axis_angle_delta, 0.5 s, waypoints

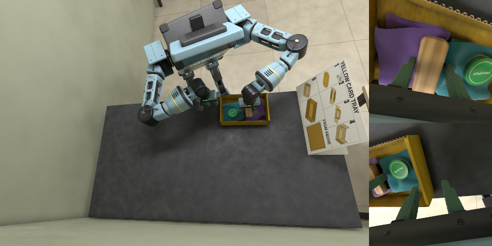R 383 -52 925, 9 24 -97, -38 -89 -25, 40. L 467 133 841, 0 0 -100, -31 -95 0, 51. Base. Camera 920 -166 2036, -40 -7 -91, 32 92 -21

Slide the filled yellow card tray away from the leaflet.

right position: 0.0 0.0 0.0
left position: -0.1 0.4 7.1; rotation: -0.63 -0.60 0.50 0.9; gripper: 5.4
base: 0.0 0.0 0.0
